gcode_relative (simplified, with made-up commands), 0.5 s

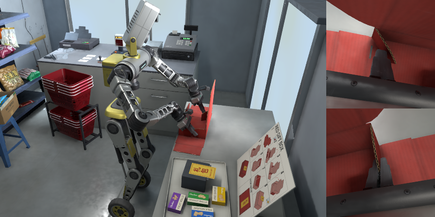R 483 -143 895, 71 1 -71, 1 -100 0, 2. L 491 78 920, 50 -8 -86, -2 -100 7, 0. Base. Camera 683 -1457 1801, -25 83 -49, 96 30 1

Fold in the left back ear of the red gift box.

T1 G91 G1 X0.0 Y0.0 Z0.0 A0.0 B0.0 C0.0 S0.0
T2 G91 G1 X20.4 Y-19.9 Z0.4 A3.2 B-2.2 C1.7 S0.0
